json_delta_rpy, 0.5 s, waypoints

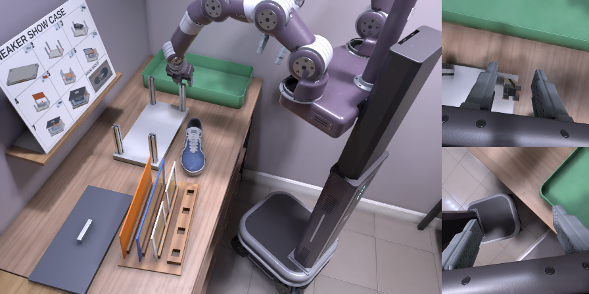R 352 -31 279, -2 43 -90, 99 -12 -8, 94. L 551 237 164, 25 -42 -87, -86 -51 0, 46. Base. Camera -346 988 993, 46 -52 -71, -70 -71 7

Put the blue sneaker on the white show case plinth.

{"right": {"position": {"x": -0.2, "y": -0.3, "z": 0.0}, "rotation": {"roll": 0.0, "pitch": -0.1, "yaw": 0.0}}, "left": {"position": {"x": -49.2, "y": 29.5, "z": 33.3}, "rotation": {"roll": 0.8, "pitch": 0.5, "yaw": 4.5}, "grip": 1.00}}
